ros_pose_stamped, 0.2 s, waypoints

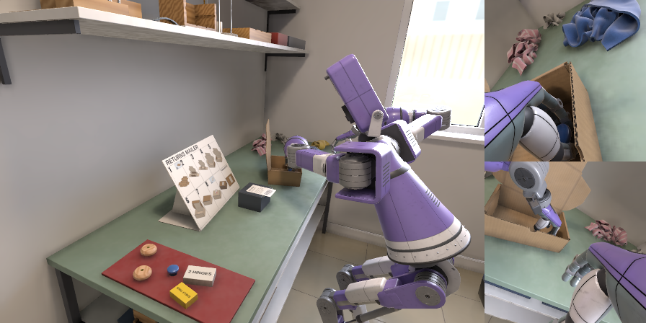R 351 -390 950, 0 1 -100, 100 8 0, 59, tips 15 10 124, 21 84 125, 4 84 125, -12 84 122. L 577 -272 818, 0 0 -100, -77 64 0, 16, tips 15 -29 124, 24 -59 125, 6 -62 125, -10 -42 59. Base. Camera -183 1052 1410, 61 -71 -34, -75 -66 2
right_pose: {position: {x: 0.3511, y: -0.3898, z: 0.9502}, orientation: {x: -0.679, y: -0.734, z: -0.004, w: 0.003}}
right_gripper: {position: 0.0594}
right_thumb: {thumb_x: 0.0148, thumb_y: 0.0096, thumb_z: 0.1244}
right_index: {index_x: 0.0211, index_y: 0.0838, index_z: 0.1254}
right_middle: {middle_x: 0.0036, middle_y: 0.0842, middle_z: 0.1255}
right_ring: {ring_x: -0.0121, ring_y: 0.0843, ring_z: 0.1215}
left_pose: {position: {x: 0.5770, y: -0.2716, z: 0.8178}, orientation: {x: -0.424, y: 0.905, z: -0.002, w: 0.001}}
left_gripper: {position: 0.0161}
left_thumb: {thumb_x: 0.0151, thumb_y: -0.0294, thumb_z: 0.1242}
left_index: {index_x: 0.0241, index_y: -0.0589, index_z: 0.1245}
left_middle: {middle_x: 0.0060, middle_y: -0.0622, middle_z: 0.1251}
left_ring: {ring_x: -0.0099, ring_y: -0.0421, ring_z: 0.0590}
base: {forward: 0.0000, left: 0.0000, turn_left: 0.000}

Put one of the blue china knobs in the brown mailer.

right_pose: {position: {x: 0.3511, y: -0.3897, z: 0.9502}, orientation: {x: -0.679, y: -0.734, z: -0.004, w: 0.003}}
right_gripper: {position: 0.0596}
right_thumb: {thumb_x: 0.0149, thumb_y: 0.0094, thumb_z: 0.1244}
right_middle: {middle_x: 0.0036, middle_y: 0.0843, middle_z: 0.1255}
right_ring: {ring_x: -0.0120, ring_y: 0.0844, ring_z: 0.1215}
left_pose: {position: {x: 0.5772, y: -0.2714, z: 0.8179}, orientation: {x: -0.425, y: 0.905, z: -0.002, w: 0.001}}
left_thumb: {thumb_x: 0.0151, thumb_y: -0.0284, thumb_z: 0.1242}
left_index: {index_x: 0.0241, index_y: -0.0599, index_z: 0.1245}
left_middle: {middle_x: 0.0060, middle_y: -0.0622, middle_z: 0.1241}
left_ring: {ring_x: -0.0098, ring_y: -0.0421, ring_z: 0.0591}
base: {forward: 0.0000, left: -0.0001, turn_left: 0.000}
